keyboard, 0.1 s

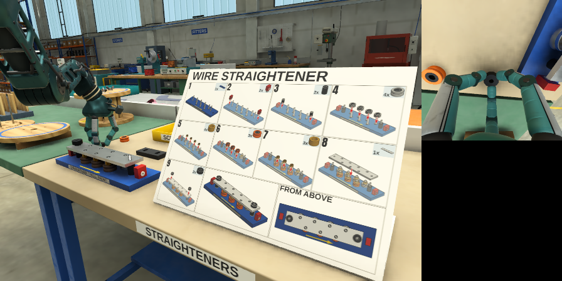R -389 270 948, -7 100 -6, -81 -9 -58, 23, tips 0 -20 152, 16 9 152, -18 10 152. Base. Camera 295, -1 28 96, 100 5 0

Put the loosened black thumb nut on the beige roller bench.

> f1 x15
